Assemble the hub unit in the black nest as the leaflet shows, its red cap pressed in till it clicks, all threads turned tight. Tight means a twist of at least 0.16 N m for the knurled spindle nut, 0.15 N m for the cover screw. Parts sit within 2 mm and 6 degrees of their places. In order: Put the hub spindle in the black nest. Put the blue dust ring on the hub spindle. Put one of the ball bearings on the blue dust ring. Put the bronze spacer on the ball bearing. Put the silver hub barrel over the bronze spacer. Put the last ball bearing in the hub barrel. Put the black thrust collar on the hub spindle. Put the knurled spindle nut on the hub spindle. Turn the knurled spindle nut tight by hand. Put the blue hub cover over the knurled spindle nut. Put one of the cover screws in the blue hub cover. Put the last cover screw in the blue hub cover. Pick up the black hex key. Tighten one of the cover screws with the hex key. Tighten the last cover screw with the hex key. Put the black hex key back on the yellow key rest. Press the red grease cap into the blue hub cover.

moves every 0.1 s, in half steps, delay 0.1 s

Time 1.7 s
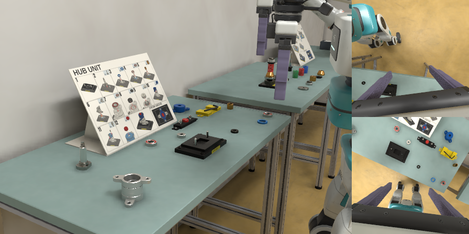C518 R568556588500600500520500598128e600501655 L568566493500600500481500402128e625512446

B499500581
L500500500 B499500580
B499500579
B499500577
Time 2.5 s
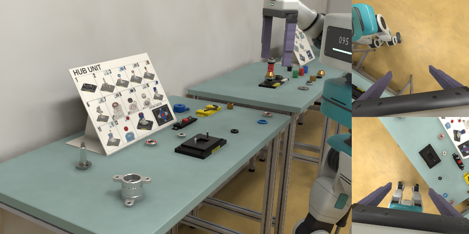C518 R571556545500600500473500596128e569501619 L614566460500600500527500404128e687512444

B499499555
B499500548
L498500500 B499501541
B500500534
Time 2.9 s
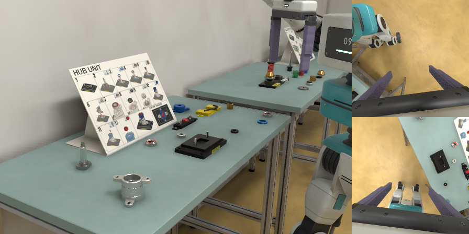C518 R577556532500600500459500591128e564501605 L632566454500600500541500409128e706512450

B500500527
R498500502 B500500519
B500500511
R498500502 L498500500 B500500503
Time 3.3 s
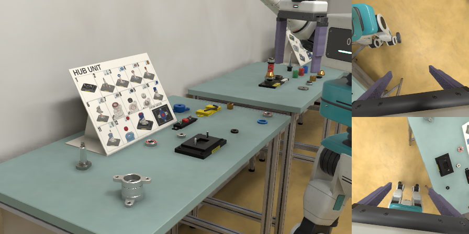C518 R580556527500600500453500588128e562501599 L640566453500600500547500412128e714512453

B503500493
B507500481
R498500498 B511500469
B515499458
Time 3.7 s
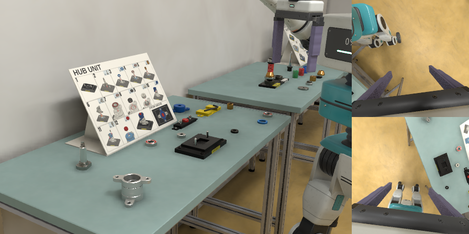C518 R575556530500600500458500591128e561501603 L631566453500600500542500409128e705511449

R498500502 L498500500 B519499448
B522499440
L496500501 B524499433
B526498429
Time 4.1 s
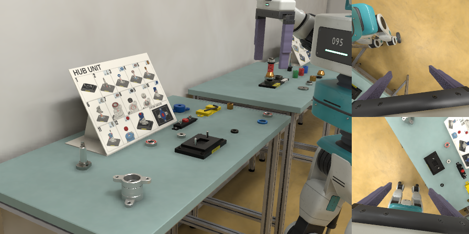C518 R560556543500600500475500597128e559501617 L601566457500600500525500403128e673511440

B528498426
B528498424
B527498424
L500500502 B526498427
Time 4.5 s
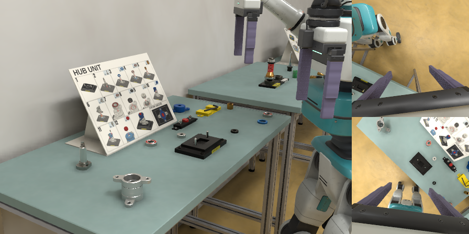C518 R544556563500600500498500600128e561501635 L564566469501600500502500400128e630511436

B525498432
B522499439
B519499447
L504500497 B516499456
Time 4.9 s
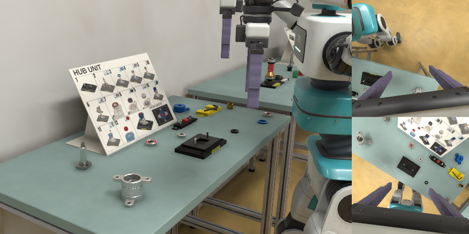C518 R535556582500600500517500599128e566501649 L537566486501600500483500401128e595511441

B512500466
B508500477
R501500496 L502500498 B504500489
hold
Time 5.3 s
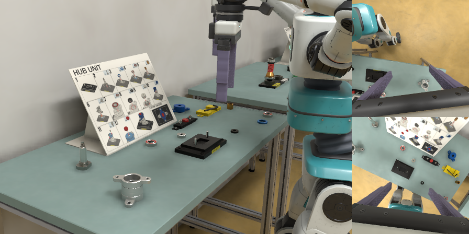C518 R533556589500600500525500597128e568501655 L527566494500600500475500403128e582511444

hold
hold
L500500500
hold
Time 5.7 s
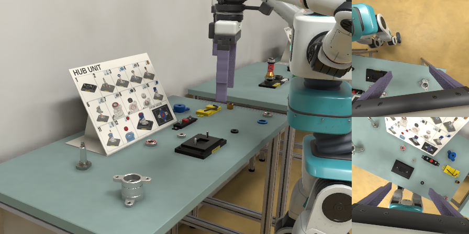C518 R533556589500600500524500597128e568501654 L528566494500600500476500403128e583511444

hold
R510512510500500498460
R521526522500500498460
R539544541499502496460
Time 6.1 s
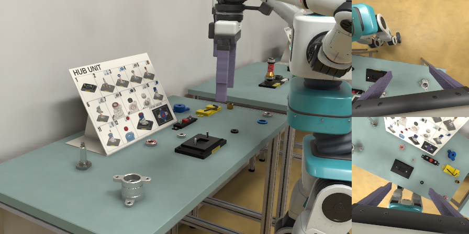C518 R535559591501600500524500597128e569502658 L528566494500600500476500403128e583511444

R556558556498504492500
R566562566498504488460
R569560570495504487472e539534582
R571558571497504486500
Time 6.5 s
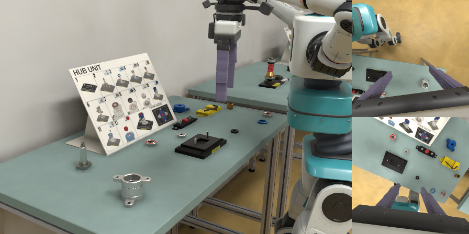C518 R549572605507600497527501596064e575509675 L528566494500600500476500403128e583511444

R573556571497504486500
R571558571497504486500
R569562570497504486500e560548568
R566568566497504486500e565546560
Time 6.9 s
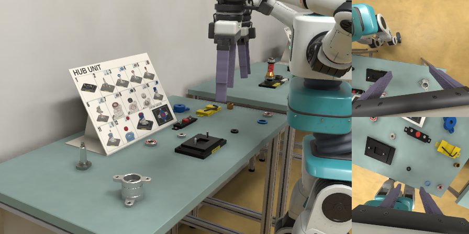C518 R565585620516598494530501595064e588520691 L528566494500600500476500403128e583512444

R564572563498504488500
R558580558498504488500
R553586553497504486500
R546592548498504488500
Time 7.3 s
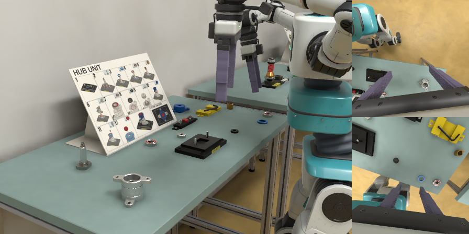C518 R578603633525596490534501594064e603533702 L528566494500600500476500403128e583511444

R541596541498504488500
R535596534498504490500e538540515
R528590527498504492500e524530507
R518570519
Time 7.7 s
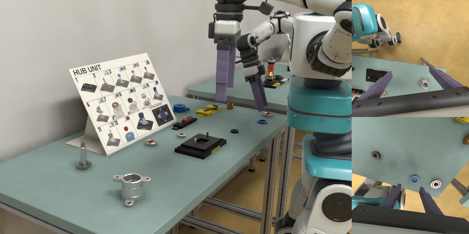C518 R587624641533594487537500593064e611542705 L528566494500600500476500403128e583511444

R511546512
R505522505500500500500
hold
hold
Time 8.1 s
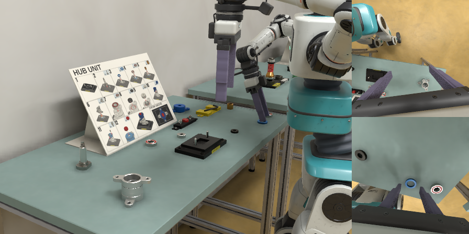C518 R588631642533593486537500593064e612545705 L528566494500600500476500403128e583511444

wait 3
L498500498
L491500498504498501500
L483500495511494504500
R500500500 L472502493517492505500e503530485
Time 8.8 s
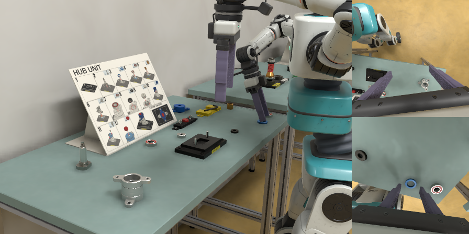C518 R588630642533593486537500593064e612545706 L526566493499600502477502403128e583514443

L463504489521490504500
L455508489524488506500
L448512486526488507500
L440518485530486506500
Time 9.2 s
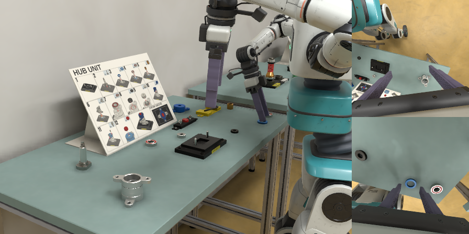C518 R588630642533593486537500593064e612545706 L518568491495598519484518403128e581525439

L433526489532486506500
L425534492532488506500e469570496
L419542502531490504500e458580502
L413552513529492502500
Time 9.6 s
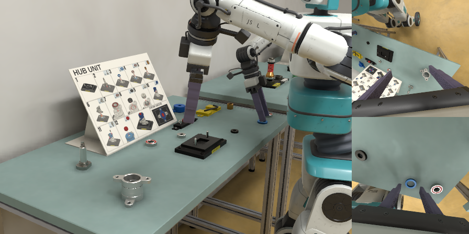C518 R588630642533593486537500593064e612545706 L502574489489590542492542409128e575542438

L410560528527494501500e433580523
L407564545522498500500e433548532
L406560562516502501500e421540544
L407560578511504502500e413538556
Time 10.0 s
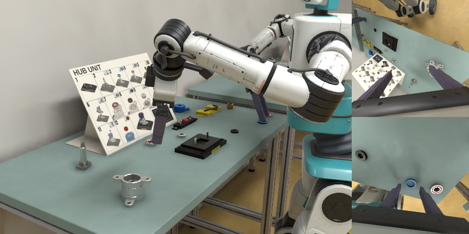C518 R588630642533593487537500593064e612545705 L482587497489580559495559419128e558557446

L410556589503508504500e415520564
L415544594495510505500e412502573
L419532596489512508500e416490580
L423520593484512511500e423478585
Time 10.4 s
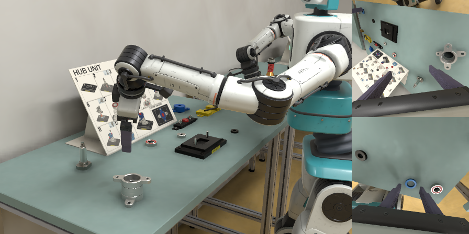C518 R588630642533593487537500593064e612545705 L463598517492579561488560421128e538559463

L425508584478512514500e432464587
L429502565473508516500e442456585
L434500540469502516500e456454574
L440496518469498516500
